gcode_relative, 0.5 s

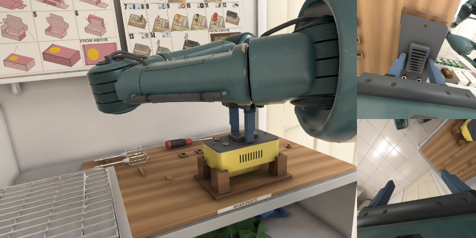R 416 -27 1236, 0 0 -100, 0 100 0, 110. L 326 306 1013, 0 0 -100, -87 -49 0, 50. Base. Camera -270 352 1213, 95 18 -25, 16 -98 -9

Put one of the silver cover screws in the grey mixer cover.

T2 G91 G1 X51.8 Y-16.7 Z28.5 A-0.1 B-0.1 C21.6 S14.0
